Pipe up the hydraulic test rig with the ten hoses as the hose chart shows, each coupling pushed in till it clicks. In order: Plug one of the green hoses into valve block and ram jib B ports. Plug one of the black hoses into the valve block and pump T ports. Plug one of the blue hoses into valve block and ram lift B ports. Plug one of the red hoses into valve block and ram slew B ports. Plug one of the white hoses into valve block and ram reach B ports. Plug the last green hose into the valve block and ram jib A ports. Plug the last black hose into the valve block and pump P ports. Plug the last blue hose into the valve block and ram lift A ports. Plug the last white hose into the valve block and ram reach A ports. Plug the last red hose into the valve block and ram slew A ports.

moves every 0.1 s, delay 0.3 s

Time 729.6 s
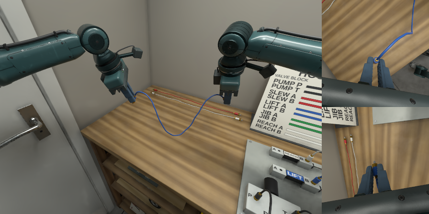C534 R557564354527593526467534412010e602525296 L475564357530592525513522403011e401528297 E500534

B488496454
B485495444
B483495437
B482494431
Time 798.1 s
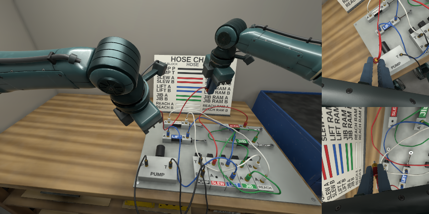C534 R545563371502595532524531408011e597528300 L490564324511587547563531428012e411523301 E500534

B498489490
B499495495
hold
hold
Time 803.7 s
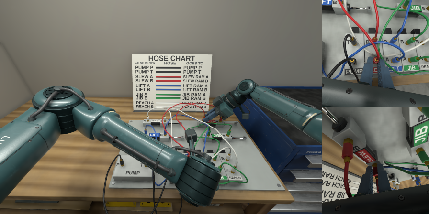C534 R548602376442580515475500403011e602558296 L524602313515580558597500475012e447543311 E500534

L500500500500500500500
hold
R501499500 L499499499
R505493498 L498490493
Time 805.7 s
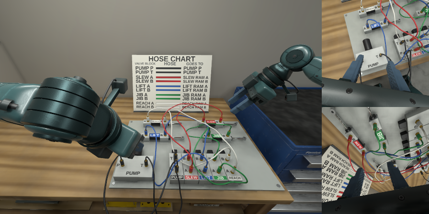C534 R564570353453586519477510403050e622544278 L475568313515584553585516450051e392530291 E500534

R508488471502498494500 L452490511500508506500
R508488471502499494500 L453490511500508506500
R508488471502499494500 L453491511499508506500
R508488471502499495500 L452491512499508506500
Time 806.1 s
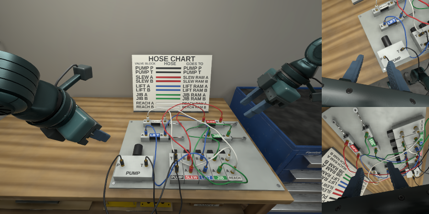C534 R568565341460589522480515403050e627541268 L454563318514585550577523440051e376533271 E500534

R508489472502499495500 L453491511500508506500
R506491477502499495500 L463493508500506505500
R504493483501499497500 L474495506500504504500
R503497492 L486498504
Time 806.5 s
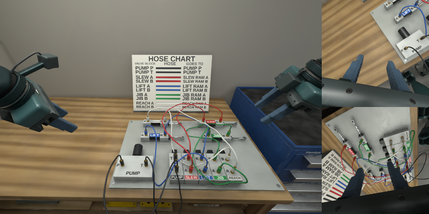C534 R571560329467591525482520404050e630540261 L436560322513587548568528432051e370536258 E500534

R501499498 L495499502500501501500
R500500500500500500500
L501500500
hold
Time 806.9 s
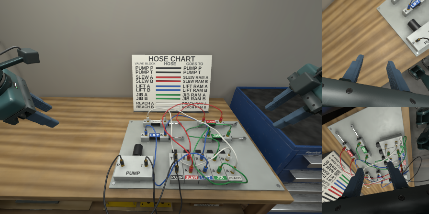C534 R573558323470592526484522404050e632540256 L426558324512587547563531429051e367537251 E500534

hold
hold
hold
hold
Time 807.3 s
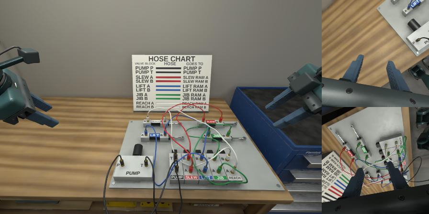C534 R573558323470592527484523404050e632540256 L426558324511587547563531428051e368537252 E500534

hold
hold
hold
hold
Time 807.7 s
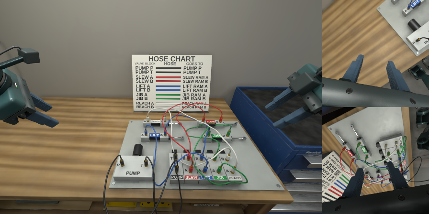C534 R573558323470592526484523404050e632540256 L426558324511587547563531428051e368537252 E500534

hold
hold
hold
hold
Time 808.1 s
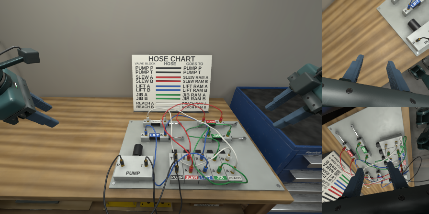C534 R573558323470592526484523404050e632540256 L426558324511587547563531428051e368537252 E500534

done
